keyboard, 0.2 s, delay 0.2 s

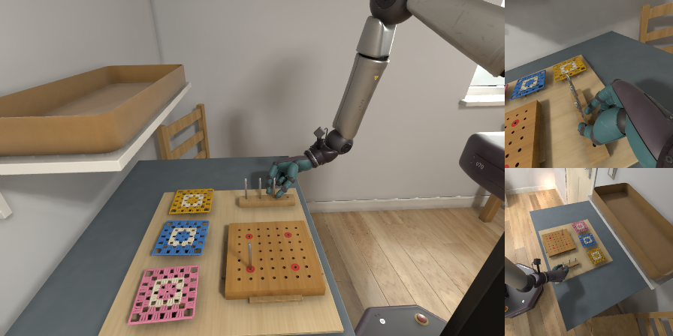R 57 414 605, -44 64 -63, -82 0 57, 8, tips 15 31 125, 16 63 126, 6 44 74, -10 40 66, -21 40 59. Base. Camera 1263, -1 49 87, 100 1 0

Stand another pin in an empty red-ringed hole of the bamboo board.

> x8 thumb 0 2 0 index 0 -4 -1
